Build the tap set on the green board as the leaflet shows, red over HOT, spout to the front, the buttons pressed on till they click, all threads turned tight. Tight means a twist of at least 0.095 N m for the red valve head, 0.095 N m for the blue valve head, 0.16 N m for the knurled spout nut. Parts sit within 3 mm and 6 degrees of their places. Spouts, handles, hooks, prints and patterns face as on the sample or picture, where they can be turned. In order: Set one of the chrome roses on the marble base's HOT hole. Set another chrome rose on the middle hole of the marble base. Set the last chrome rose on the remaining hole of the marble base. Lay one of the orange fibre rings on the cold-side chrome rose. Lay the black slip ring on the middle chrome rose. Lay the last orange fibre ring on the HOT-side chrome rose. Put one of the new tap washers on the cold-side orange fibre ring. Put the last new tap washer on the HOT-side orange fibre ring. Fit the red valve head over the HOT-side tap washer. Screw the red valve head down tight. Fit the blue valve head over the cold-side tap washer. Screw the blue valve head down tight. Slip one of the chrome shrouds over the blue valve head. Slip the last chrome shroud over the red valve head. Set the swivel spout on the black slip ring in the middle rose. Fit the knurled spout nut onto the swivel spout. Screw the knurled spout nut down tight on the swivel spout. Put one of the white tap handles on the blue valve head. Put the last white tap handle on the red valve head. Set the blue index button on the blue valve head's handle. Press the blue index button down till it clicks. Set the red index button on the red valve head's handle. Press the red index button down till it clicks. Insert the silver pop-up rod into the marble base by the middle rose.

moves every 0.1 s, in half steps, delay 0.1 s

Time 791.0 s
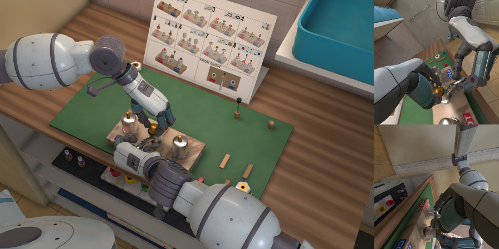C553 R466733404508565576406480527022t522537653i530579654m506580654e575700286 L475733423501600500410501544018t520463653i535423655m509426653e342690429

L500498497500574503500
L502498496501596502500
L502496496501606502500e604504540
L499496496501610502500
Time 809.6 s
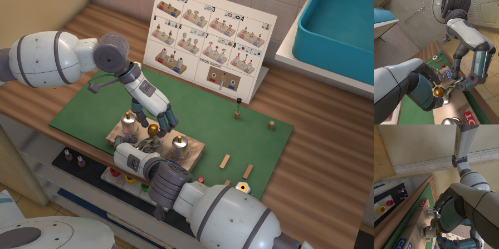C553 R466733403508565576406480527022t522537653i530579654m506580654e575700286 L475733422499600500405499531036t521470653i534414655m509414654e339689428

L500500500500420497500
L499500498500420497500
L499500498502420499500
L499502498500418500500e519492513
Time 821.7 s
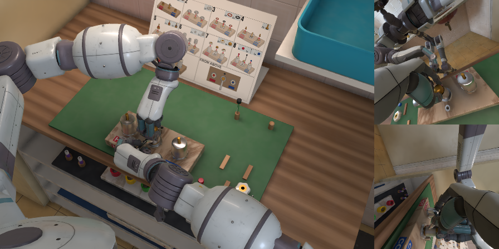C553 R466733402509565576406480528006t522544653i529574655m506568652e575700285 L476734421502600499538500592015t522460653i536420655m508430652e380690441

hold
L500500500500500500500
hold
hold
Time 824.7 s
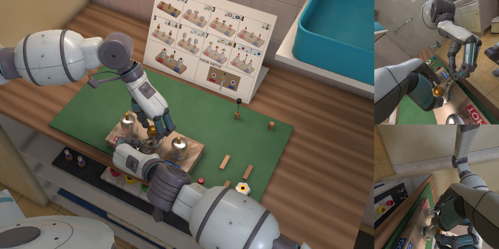C553 R465733402509565576406480529007t521543653i529573655m506568651e575701286 L475734421500600500421500562036t522470653i534413655m509414654e345689431

Ri500482493
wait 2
L500500497t500498500i500504500m500503500
L500500494500502500500t500494500i500507500m500507500
Lt499491500i500510500m500510500
L499498498500504500500t499490500i500511500m500511500
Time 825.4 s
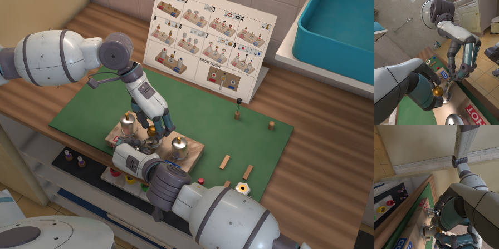C553 R465733402509565576406480529007t521543653i529573655m506568651e575701286 L475734421500600500422500562029t522467653i534418655m509418654e345689431

L499498498500512500500t500498499i500500499m500500499
L502500499500522500500t501487496i499503498m499503497
L500500500500532500500t503474491i498509496m499509494
L500500500500544500500t503467488i498513495m499512494e541498518
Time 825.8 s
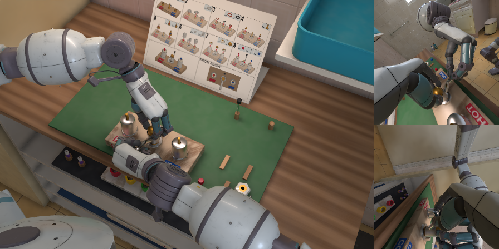C553 R465733402509565576406480529007t521543653i529573655m506568651e575701286 L475734421500600499429500571022t522465653i533423654m509422653e349690432

L502498499500560500500i498513495m499513494
L502498496501570502500t501467488i498516495m500515494
L500498494501566502500t498469488
L498498494501552502500e553498516
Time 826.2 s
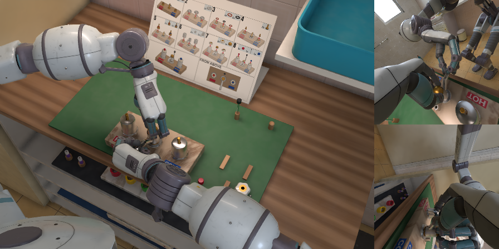C553 R465733402509565576406480529007t521543653i529573655m506568651e575701286 L475734421501600500465501594019t528463652i534422654m508424653e361690437

L496498495501532502500t493468488i497517494m500511495
hold
hold
Lt492468488
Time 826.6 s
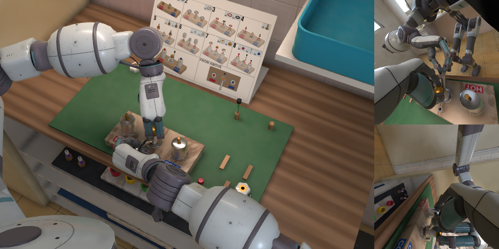C553 R465733402509565576406480528007t521544653i529574655m506568651e575701286 L475734421501600500482500598018t528463653i533422654m507426653e365690438

L499498498500500500500
Lt491468488i498518494
hold
Lt490469487m501510495
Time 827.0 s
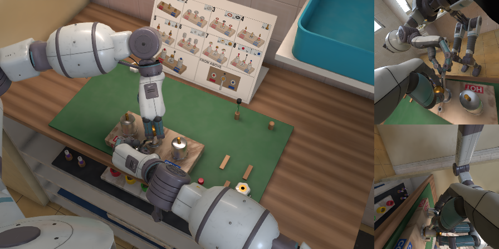C553 R465733402509565576406480529007t521544653i529574655m506568651e575701286 L475734421502600500481501598018t527462653i534422654m507426653e364690438

L500500500500500500500
hold
hold
L500500497
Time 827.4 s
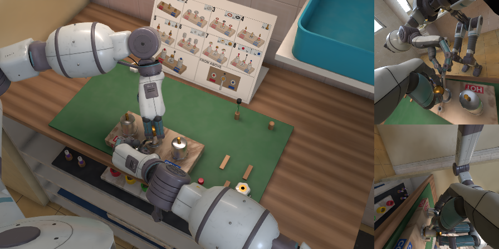C553 R465733402509565576406480529007t521544653i529574655m506568651e575701286 L475734421502600499480501598018t523462652i535422654m507425653e364690438

L500500500500500500500
hold
Lt494470488m501511495
hold
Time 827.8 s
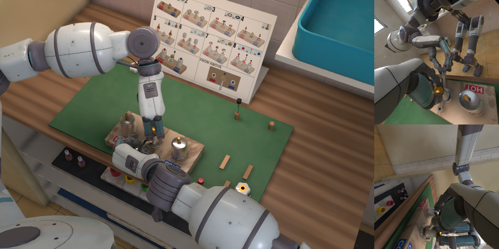C553 R465733402509565576406480529007t521544653i529574655m506568651e575701286 L475734421503600499479502598018t522462652i535422654m508425653e363690437

hold
L499500496501504504500t496483495i498511497m501506498
L496498493502506506500t500498500i500501500m500501500
Lt500501500i500499500m500499500
L495500494500502503500m500498500
L497500497501492502500t499499499i500498500m500498500
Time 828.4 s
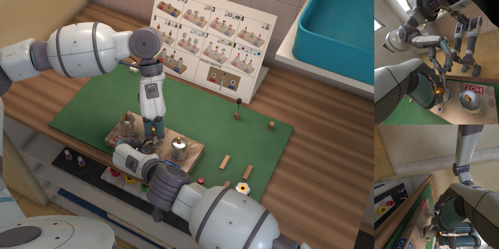C553 R465733402509565576406480529007t521544653i529574655m506568651e575701286 L475734421501600500481500598022t523466653i535421655m507425653e364690438

L499500498500478500500t500499499i500498500m500498500
L499500498500458500500t500502499i500494500m500495500
Rt504519493 L499500498500440500500t500504500i499494500m500492501
L497498500500418500500t500504500m501493501
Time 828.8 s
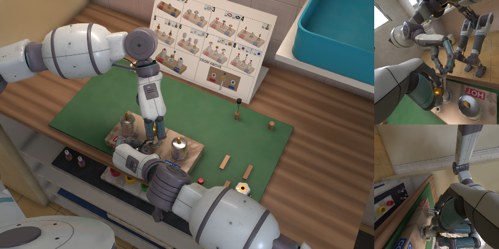C553 R465733402509565576406480528007t521544653i529574655m506568651e575701286 L475734421500600500460500592028t522468652i535417654m507421653e357690435

L498498501499402498500t500503501m501495501
L498498501499400498500e410488461
Rt504521493i500480492 L499500498499408498500t500500501
L500498497500416497500t500499500
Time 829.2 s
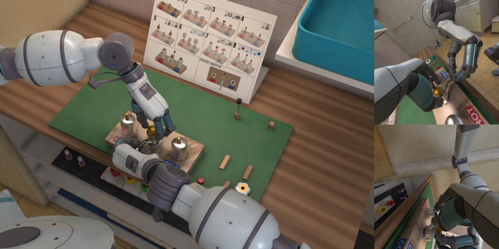C553 R465733402509565576406480528007t521544653i529573655m506568651e575701286 L475734421499600500412499547036t521471653i534414655m508415654e341688429

L500500500500420497500
L500498500500422497500
L499500498500422497500
L499500498502422499500
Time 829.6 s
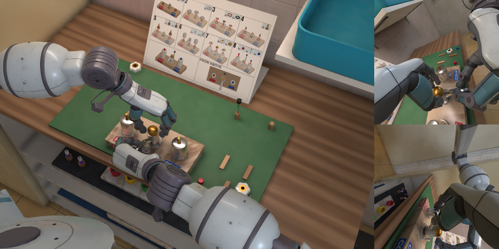C553 R465733402509565576406480529006t522544653i531573655m506568651e575701286 L475734421499600499400499491035t522470653i534414655m508414654e335688425

L500500500502422499500
L500498500502424499500
L500498500501426502500e549492527
L500498500501440502500
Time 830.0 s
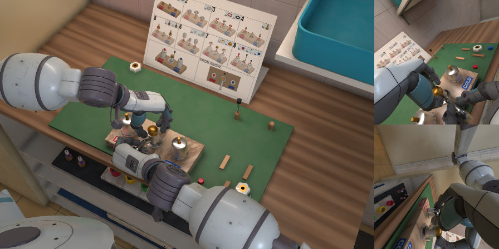C553 R465733402509565576406480529006t522544653i531573655m506568651e575701286 L475734421501600499420500440035t521470653i534414655m508414654e341688428

L503498500503466500500
Rt503520493
Lt505499501
Lt506499501
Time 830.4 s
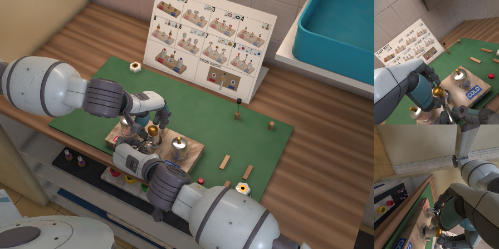C553 R465733402509565576406480529006t522544653i531573655m506568651e575701286 L475734421500600500435500424036t517471653i534414655m508414654e344688430

Lt505497500i500503500m501503500
Lt504494500i500506500m501506500
Lt504491500i500509500m500509500
Lt503489500i500511500m500510500
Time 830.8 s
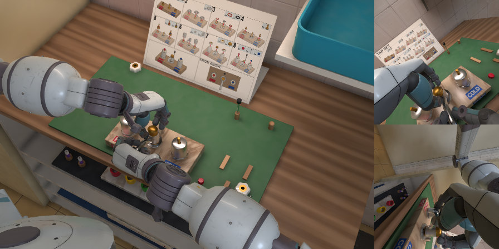C553 R465733402509565576406480529006t522544653i531573655m506568651e575701286 L475734421500600500435500424026t519466653i534419655m509420655e345688430

Lt502502500i500505500m500505500
Lt502499500m500501500
Lt503487497i498504498m499506497
L500502497t505473492i498510496m499511495
Lt506462486i497516494m499517492
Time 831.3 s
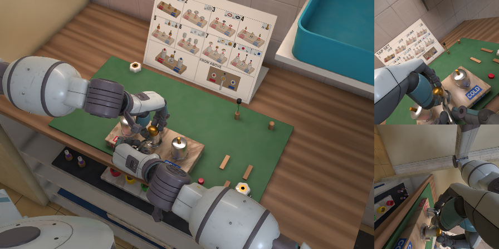C553 R465733402509565576406480529006t522544653i531573655m506568651e575701286 L475734421500600500435500424021t519465653i534424654m509423655e345688430

hold
Li497516494m499519491
hold
hold
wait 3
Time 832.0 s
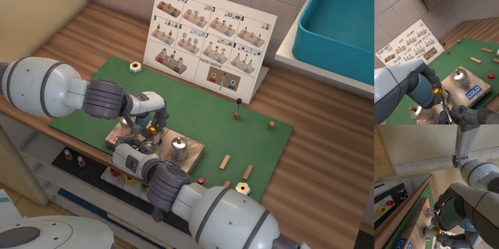C553 R465733402509565576406480529006t522544653i531573655m506568651e575701286 L475734421500600501435501424019t519464653i534425654m509423655e345688430

R502500496499492498500 L500502500498512501500
R506500492499486498500 L502500499498522501500
R509502492500482500500 L500500500499518498500
R512500493500484500500 L502500499499508498500
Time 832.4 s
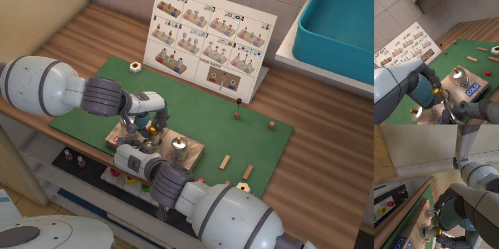C553 R466733402504565576404480522006t522544653i531574655m506568651e576694284 L474734421500600500428500431019t522464653i534424654m508423655e342688429

R509500492498490501500
hold
Lt501464486
Rt503519494i498478491m501498500
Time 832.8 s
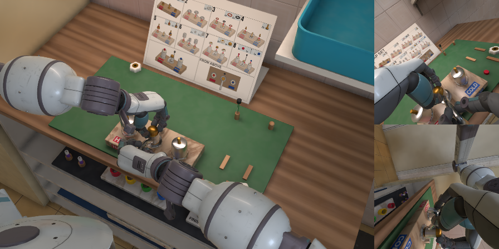C553 R467733402501565576404480518006t522544653i530574655m506568651e576689283 L474734421500600500427501431019t522463653i534424654m508424655e342688429

hold
R496500498500506500500 L502500499498510501500
R490500501500516500500t504519494i500480492 L502500499498518501500
R484500503500520500500 L503500497500516500500
R484498506500520500500t505518494 L503500497499512498500t500465486
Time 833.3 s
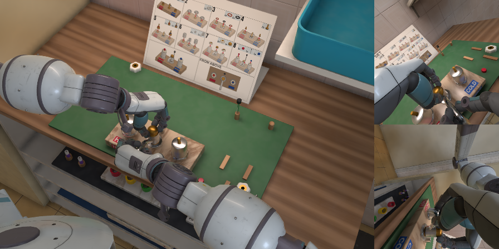C553 R465733402508565576406480527007t521543653i529573655m507568652e575700285 L474734421500600501422500437019t522463653i534424654m508424655e340688428

Ri500482493m500498499
R493498501501504502500t504518494
hold
Rt504518494i499484493m500499499
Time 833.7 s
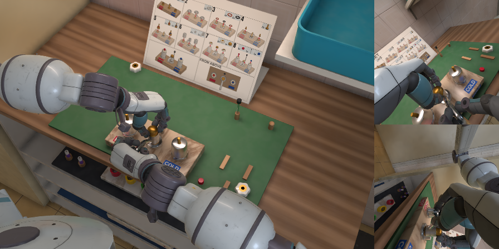C553 R465733402513565575408480533007t522542653i530572654m507568652e574705287 L474734421500600500421500439019t522463653i534424654m508424655e340688428

R497500500 Lt499465486
R503500495500490500500 L502500499500498500500
R509500492500480500500t505520493i499483493 L500500497500496500500
R514500491500474500500t505521493i499482493m500498499
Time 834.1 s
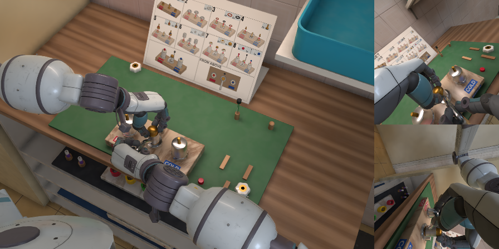C553 R465733402508565576406480527007t522543653i530573654m507568652e575700285 L474734421500600501422500437019t521463653i534423654m508424655e340688428

R518500490500476500500t505522493i499480492m500497499
R514498491498484501500t505522492i499478491m500496498
R508498494498494501500t504520493 Lt498466487
Rt504519494i500478492
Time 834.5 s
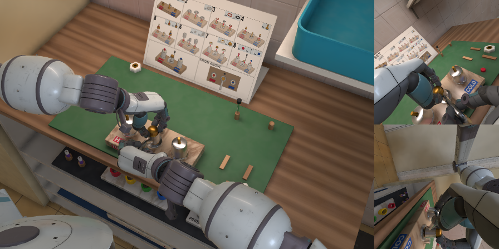C553 R467733401500565576403480516007t522545652i528575655m506569652e577688283 L474734421500600501423501437019t521463653i534423654m508424655e340688428

hold
Rt504517494i501479492
hold
Rt504514495i499480492m500496498 L502500499
L503500497t497466487
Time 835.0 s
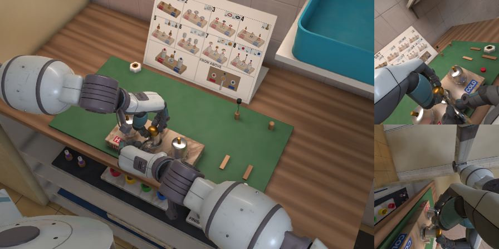C553 R467733401500565576403480517007t522545653i529575655m506569652e577688282 L474734421500600501423501437019t521463653i534423654m508424655e340688428

hold
Rt503514495i500479492
hold
Rt503516495i500478491
R500500497500504500500 L503500497497504500500t496466486
R492500499500514500500 L503500497497508500500
R487498503500520500500t504517494m500496498
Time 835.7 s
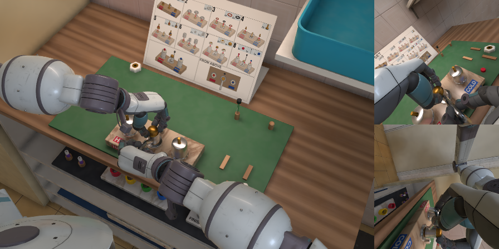C553 R466733401502565576404481519007t521544653i528575655m506569652e576694283 L474734421500600500422500437019t521463653i534423654m508424655e340688428

R484498506500524500500t504518494i501479492 L503500497500506500500
R485498504501520502500
Rt505521493
R496498501t505522493
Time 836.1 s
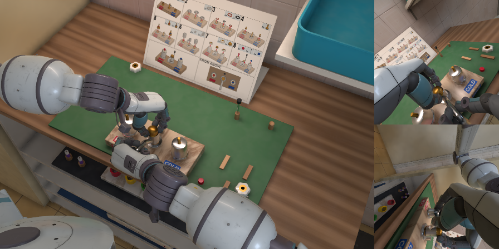C553 R465733402513565575408480533007t521542653i529571654m506567651e573706287 L475734421500600501421501439019t519463653i534424654m508424655e340688428

hold
hold
R503500497500490500500 L502500499497494500500t496466487
R509500495500480500500t505521493i500483493 L502500499497484500500
R515500493500476500500
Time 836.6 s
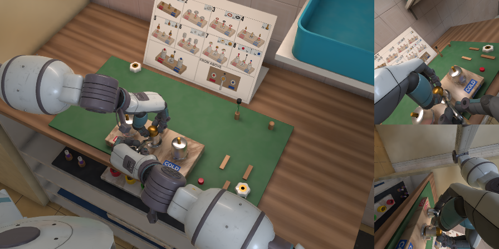C553 R465733402510565575406481529007t521543653i529572654m506567651e575701285 L475734421500600500423501436019t518463653i534424654m508424655e341688429

R516500491498478501500
R510498494498486501500t504518494m501498499
Li498515495
Rt503517494i499479491
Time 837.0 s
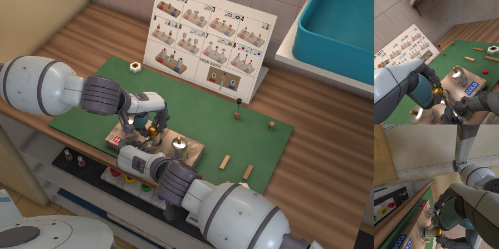C553 R467733401501565576404480518006t523544653i530574655m506568651e577691283 L475734421500600500426501433019t517463653i534424654m508424655e342688429

R503500495
R502500496 Lt498467488
R495500497500508500500t502519494i498478491m500497499 L502500499498506501500
R487500500500516500500 L502500499498510501500
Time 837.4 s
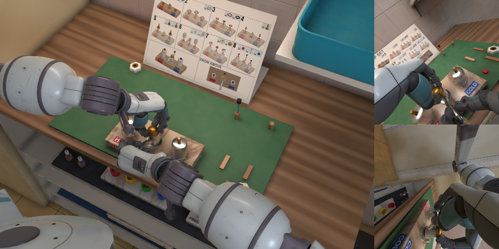C553 R467733401502565576404480519007t523544653i531574655m507568651e576694283 L475734421500600500426501433019t518463653i535424654m508424655e342688429

R483500504498522501500t503520493i498478491m500496498
R481498505500522500500 L500500497499506498500t498468488i497514495m500517491
Ri500481492
R494498502501504502500 Lt500469489
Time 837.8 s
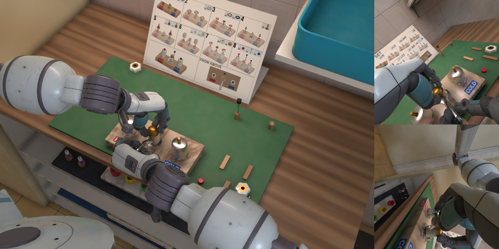C553 R464733402513565575408481533007t521542653i528572654m506568651e573706287 L475734421500600501423501436018t516463653i534425654m508423655e341688428

hold
hold
R503498497500492500500 L502500499497496500500t501469489
R510498494500484500500 L502500499497492500500
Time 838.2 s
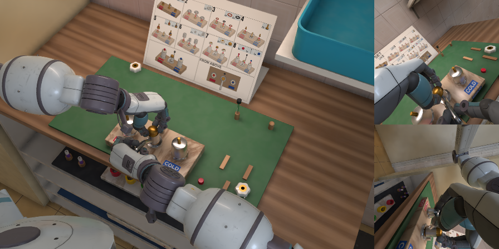C553 R464733402513565575408480533007t521542653i528572654m506568651e574706287 L475734421500600501424501436018t516463653i534425654m509423655e341688428

R515498493500478500500
R516498491500480500500
R512498493500488500500
Ri501478491 Lt502468488
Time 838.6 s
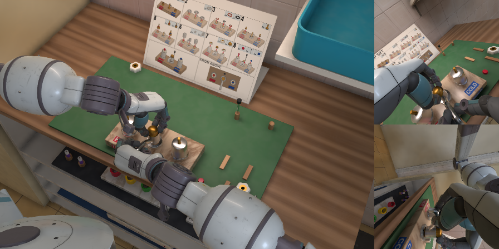C553 R466733401504565576404481521007t522544653i528574655m506569652e576695283 L475734421501600500426500433018t516463653i535425654m509423655e342688429

hold
hold
R494500500498506501500 L500500497500506500500
R488500502498516501500 L502500496500510500500t503467488i497515495m499518491
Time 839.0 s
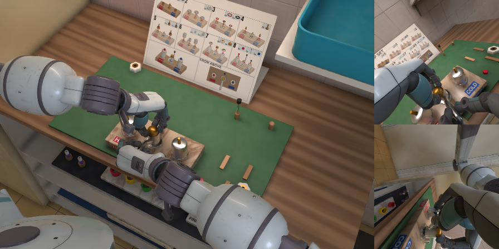C553 R467733402503565576404481521006t523544653i531574655m506568651e576696283 L475734421500600500426500433019t516463653i535425654m509423655e341688429

R484500503500520500500
R483500504501518502500
R487500503501512502500
Rt503523492m500497499
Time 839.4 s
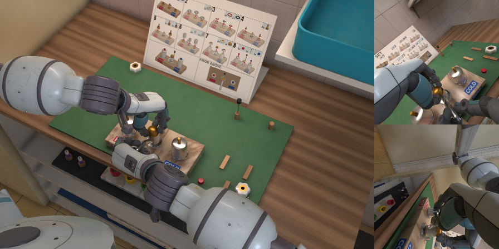C553 R465733402513565575408480533006t522542653i531572654m506567651e573708287 L475734420500600501424501435018t515463653i535425654m508423655e341688428

Lt505468489i497514495
hold
L502500499498500501500t506469489
Rm500498499 L500500500498492501500
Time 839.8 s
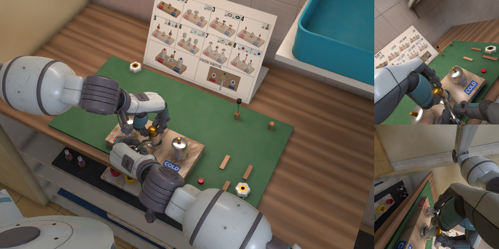C553 R464733403514565575408480534006t522543653i531572654m506567651e573709288 L475734420501600501424501435018t515463652i535426654m508423655e341688428

R499500498498496501500 L500500500498486501500
L500500497498490501500t507469489i497513495
R497500497500498500500t503522493
L500500500t509470490
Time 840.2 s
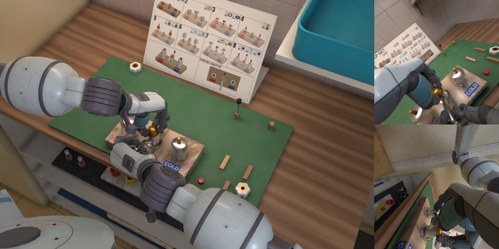C553 R464733403513565575408480534006t522543653i531572654m506567651e573708288 L475734420500600500428500430018t514463652i534426654m509423655e343688429

hold
Lt510469490
hold
R502500496498494501500t503520493i498482492 L499500498499506498500
R508498491498486501500 L499500498499520498500
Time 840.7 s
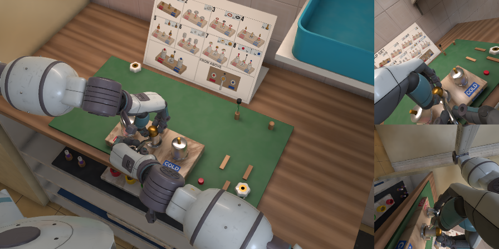C553 R464733402513565575408480533006t522543653i531572654m506567651e573707287 L475734420500600500428500431018t514463653i534426654m509423655e342688429

R512498487500478500500e519430473 L500500497500522500500
R512498487500476500500t503520493e519416473 L502500499
R514498488500482500500e513430478 L502500499498504501500
Rt503521493i499478492e505456490
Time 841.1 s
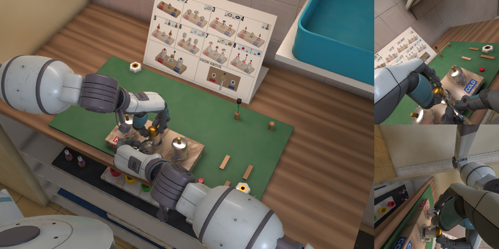C553 R466733401503565576404481521007t522544653i530574654m506568651e576695283 L475734421500600500421500439019t519463653i535424654m508424654e340688428

Ri499478491m501496498 Li496516495
R499498493498498501500 L502500496
hold
R500498494t503521493i499479492m500497499
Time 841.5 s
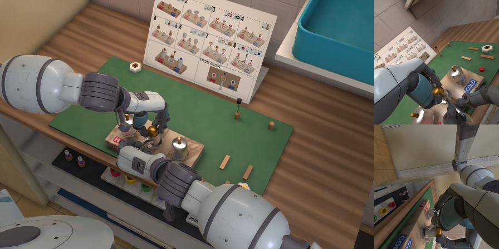C553 R467733401502565576404480519007t522543653i530573655m507568651e577692282 L475734421500600500421500439019t520464653i534424655m508424654e340689428

hold
R496498495500504500500 L502500496500506500500
R492498499500512500500t504519493i500481492 L502500496500514500500
R487498500498516501500t504519494 L502500496499518498500
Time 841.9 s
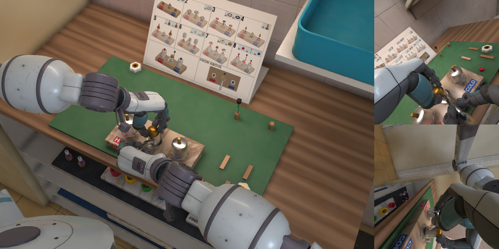C553 R467733401504565576404481521007t521543653i528573655m506568652e576697283 L474734421500600500419500441019t520464653i533424655m508424654e339689428

R484496503498518501500t504518494i501483493m500498499 L502500496499520498500t503469489i498516494m500516492
R485496504501516502500 L502500496499518498500
hold
hold
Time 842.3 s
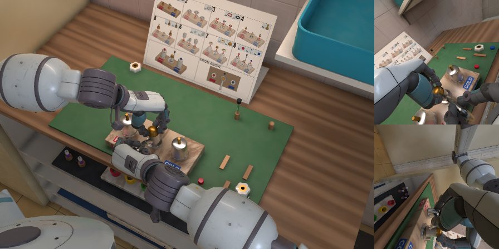C553 R465733402512565575408480532007t521542653i530571654m506567651e574706287 L474734421500600500413500451019t521464653i534424655m508425654e337689426

R496498498500500500500
Lt502468489i496516494m500516492
R497498497
R500498494500494500500
